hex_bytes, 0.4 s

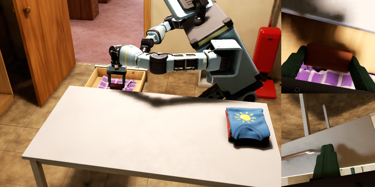R -36 1054 1851, -36 58 -73, 90 -1 -44, 0. L -156 1003 1560, -5 97 -25, -98 0 18, 74. Base. Camera 1813, -1 56 83, 100 1 0

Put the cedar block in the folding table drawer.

800800800800800800FFF750801A918017FA81A5C8800800800
